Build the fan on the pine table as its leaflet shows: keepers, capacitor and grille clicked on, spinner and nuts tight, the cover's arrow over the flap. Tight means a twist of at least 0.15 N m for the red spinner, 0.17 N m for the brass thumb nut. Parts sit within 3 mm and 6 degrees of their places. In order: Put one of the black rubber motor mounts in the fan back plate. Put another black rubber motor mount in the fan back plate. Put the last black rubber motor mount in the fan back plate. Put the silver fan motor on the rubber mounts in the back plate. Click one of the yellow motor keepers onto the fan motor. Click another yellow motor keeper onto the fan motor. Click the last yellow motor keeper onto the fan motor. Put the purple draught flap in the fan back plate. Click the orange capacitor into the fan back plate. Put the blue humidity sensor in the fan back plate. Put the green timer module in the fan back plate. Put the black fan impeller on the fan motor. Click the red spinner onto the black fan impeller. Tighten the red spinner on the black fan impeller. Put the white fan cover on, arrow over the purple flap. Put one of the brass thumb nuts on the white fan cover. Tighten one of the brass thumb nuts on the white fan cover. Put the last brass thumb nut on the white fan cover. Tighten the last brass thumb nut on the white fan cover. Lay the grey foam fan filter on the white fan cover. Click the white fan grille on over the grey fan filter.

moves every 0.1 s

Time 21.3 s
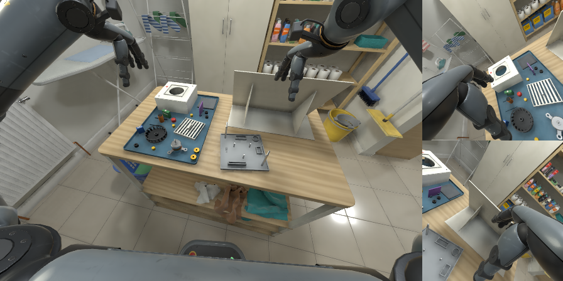C550 R557555350500600499506501600096t517487622i529606624m506607625r482607621e617547275 L443549357500600500493500400096t517513622i529394623m506393625r482393621e385549280 E504549

hold
R503496502500503501500
R507490504499507502500
R512485508498511503500
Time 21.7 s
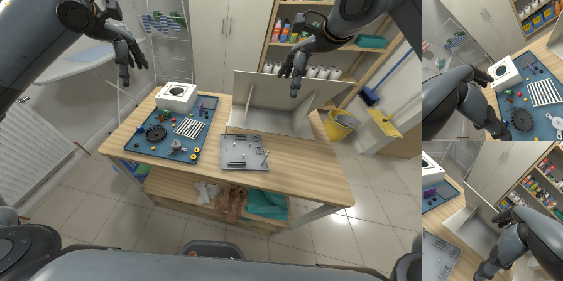C550 R559553351499600499511501599096t517487622i529606624m506607625r482607621e617546275 L443549357500600500493500400096t517513622i529394623m506393625r482393621e385549280 E504549

R516480512498514504500
R518478515498517504500
R519478516498518505500
R519479517498518505500e492481507
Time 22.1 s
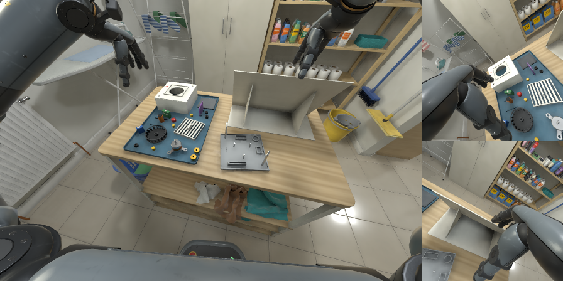C550 R566544357491600496535507594096t517487622i529606624m506607625r482607621e614541279 L443549357500600500493500400096t517513622i529394623m506393625r482393621e385549280 E504549

R520480518498518505500e491480507
R520481518498518505500e489482509
R519483520498518505500e488480508
R519484522498518504500
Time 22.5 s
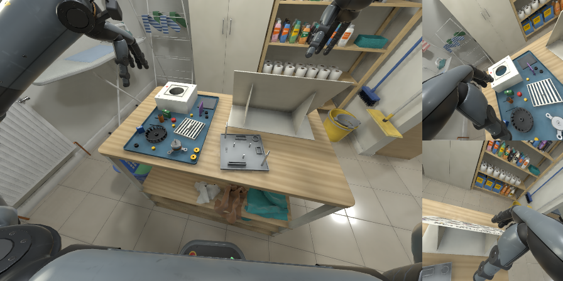C550 R574536365482598496558514580096t517487622i529606623m506607625r482607621e609533283 L443549357500600500493500400096t517513622i529394623m506393625r482393621e385549280 E504549

R520485522498518504500
R519486523498518505500
R520487524498518505500
R519487523498517504500
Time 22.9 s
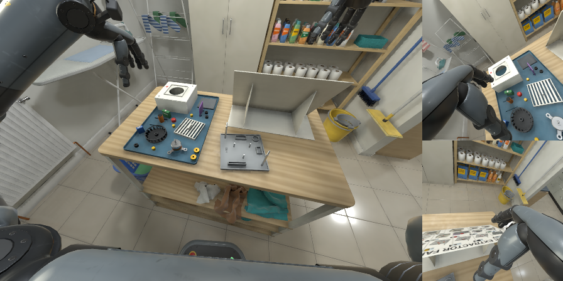C550 R584529377473596498578523558096t517487622i529606623m506607625r482607621e600525289 L443549357500600500493500400096t517513622i529394623m506393625r482393621e385549280 E504549

R517488522498516504500
R514490518499514503500
R510493513500511502500
R507496508500506501500
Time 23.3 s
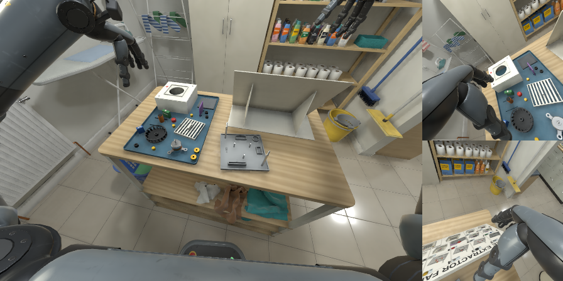C550 R590525384468595502586528541096t517487622i529606623m506607625r482607621e587517294 L443549357500600500493500400096t517513622i529394623m506393625r482393621e385549280 E504549

R503498503
hold
hold
hold
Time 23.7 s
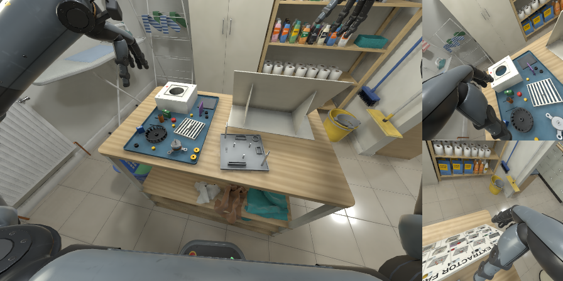C550 R590525384468595502587528541096t517487622i529606623m506607625r482607621e584515294 L443549357500600500493500400096t517513622i529394623m506393625r482393621e385549280 E504549

hold
Lr501511502
Lr504542495
Lr505563468
Lr504553450
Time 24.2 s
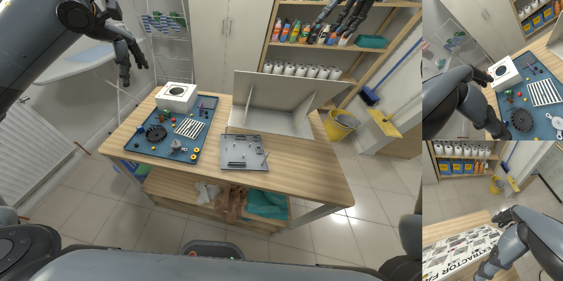C550 R590525384468595502587528541096t517487622i529606623m506607625r482607621e585516294 L443549357500600500493500400096t517513622i529394623m506393625r487447605e385549280 E504549

Lr501526455
hold
Lr500501493
Lr500500495
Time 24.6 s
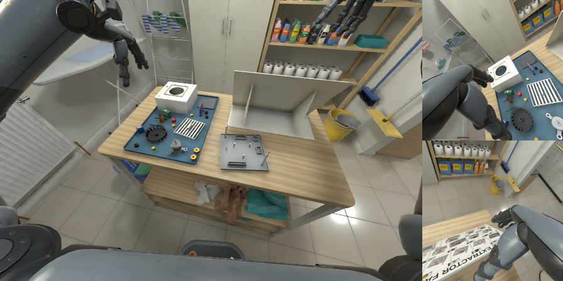C550 R590525384468595502587528541096t517487622i529606623m506607625r482607621e585516294 L443549357500600500493500400096t517513622i529394623m506393625r487461570e385549280 E504549

Lr500499496
hold
Re500505502
R501500496501499500500 L499501499500501500500t500496501i500504501m500504500
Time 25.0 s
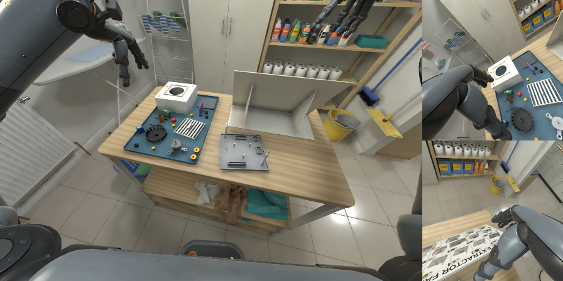C550 R590525384468595502586528542096t517487622i529606623m506607625r482607621e585516295 L443549357500600500493500400096t517513622i529394624m506393625r487460567e385549280 E504549

R504502487501495498500 L497504498500505500500t500490502i499509501m500510500
R507503475501491497500 L494509497500510500500t500489502i499511501m500512500
R509504464502486497500 L490516495500514500500t500489501i499512500m500512500
R511505457502483496500 L487522494500516500500t500489500i499512500m500512500
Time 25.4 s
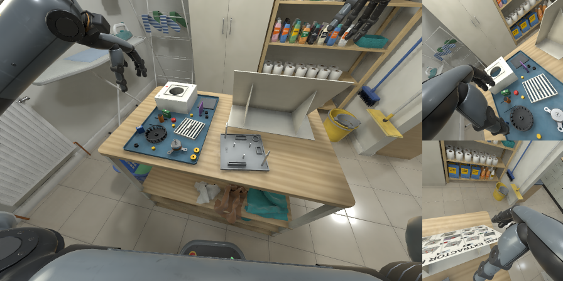C550 R593527372473596500580522556096t517487622i529606623m506607625r482607621e600525289 L440554356500600500477500403076t517500624i528408625m506407625r487460567e382551275 E504549

R511505453502482495500e542522466 L485527494500517500500t500491500i499512500m500512500
R511505453502482495500e537519462 L484530495500518500500t500490500i499512500m500512500
R511506454502481495500e532514460 L484531495500518500500t500489500i499512500m500512500
R512506454501481495500 L484532495500518500500t500490500i499512500m500512500
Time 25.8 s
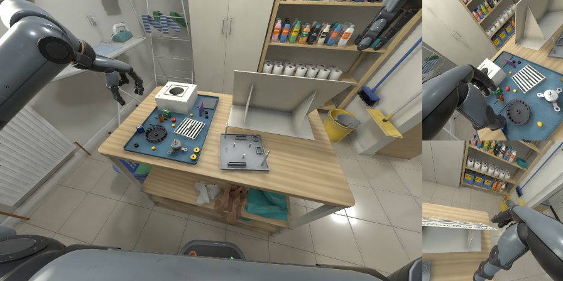C550 R599529352482598498563513576096t517487622i529606623m506607625r482607621e617533272 L433567353500600500451500413049t517488624i526423625m506422625r487460567e378559265 E504549

R512506453501481496500 L484532494500518501500t500491500i500505500m500511500
R510505458501483496500 L486529494500516501500t500491500i499506500m500505500
R506503471501489497500 L490519496500511500500t500500499i500502500m500501500
R504501483501493499500 L494512499499506500500t500491498i499509499m500505499r500500498
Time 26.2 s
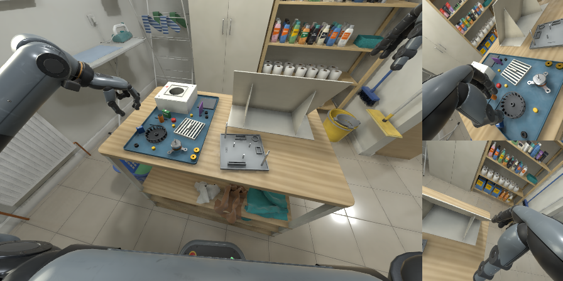C550 R602531337488599497547508588096t517487622i529606623m506607625r482607621e625534252 L428578352500600501434501425035t517480624i526430625m506429625r487460567e377566260 E504549

R503501489500495500500 L495509500499505500500t500497500i500501500m500502500r500501500
R504502489500495499500 L496509499500505500500t500492499i500504499m500504499r500500499
R503502487500495499500 L496509498500504500500t500502500i500498500m500499500r500500501
R503501486500495499500e500494477 L496508497500504500500t499500500
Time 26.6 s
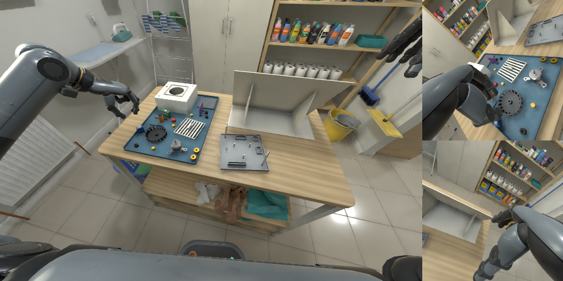C550 R604532332489599497541507591096t517487622i529606623m506607625r482607621e626531241 L426582351500600500430500429025t517474623i525433624m506432624r487460566e377568258 E504549

R502501486501495499500e500499483 L495509498500505500500t500501501
R503503482501492498500e507527498 L493514498500508500500
R506504475501490497500e510547509 L491519497500510501500i500499500
R509504471501489497500 L491521497500511501500
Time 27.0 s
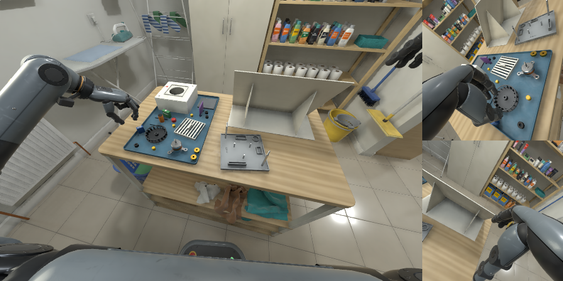C550 R606533323493600498530504595096t517487622i529606623m506607625r482607621e628541239 L423588350500600500422500437028t517476624i525432624m506431624r487460567e378571257 E504549

R510505466501487496500 L488524496500514500500
R509505461501485495500 L486528494500517500500
R508504466501487496500e501526487 L485530495500517500500
R506503476500491497500e501512483 L487529496499516500500
